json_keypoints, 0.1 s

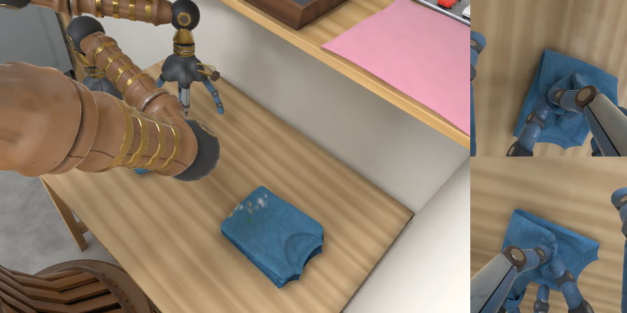R 433 175 942, 6 -10 -99, 53 84 -5, 1, tips 0 -9 179, 115 0 177, 0 12 178, -116 0 177. L 621 121 917, -21 -22 -95, -49 -82 30, 0, tips 0 12 179, 116 0 177, -1 -8 179, -116 0 177. Base. Camera 118 -548 1756, 47 41 -78, 73 -68 8
{"right": {"points": [425.7, 186.4, 1061.1, 427.5, 166.0, 942.4, 438.7, 183.7, 941.4], "thumb": [0.0, -8.8, 179.2], "index": [115.4, -0.2, 177.2], "middle": [0.0, 11.9, 178.3], "ring": [-115.7, 0.0, 176.7]}, "left": {"points": [646.0, 147.1, 1031.4, 615.6, 112.8, 920.0, 625.7, 129.4, 914.0], "thumb": [0.0, 12.4, 179.0], "index": [115.6, 0.0, 177.2], "middle": [-0.5, -7.5, 179.4], "ring": [-115.8, 0.0, 176.7]}, "base": [0.0, 0.0, 0.000]}

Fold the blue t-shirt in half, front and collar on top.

{"right": {"points": [428.6, 205.6, 1049.9, 430.6, 185.5, 931.2, 441.2, 202.4, 930.2], "thumb": [0.0, 1.2, 173.6], "index": [115.3, -0.2, 177.2], "middle": [-0.1, -1.0, 171.5], "ring": [-115.6, 0.0, 176.7]}, "left": {"points": [650.4, 161.0, 1022.1, 617.5, 124.2, 912.3, 627.3, 140.4, 905.7], "thumb": [0.0, 2.8, 173.7], "index": [115.9, 0.0, 176.4], "middle": [0.2, 8.0, 169.9], "ring": [-115.5, 0.0, 176.8]}, "base": [0.1, 0.0, 0.000]}
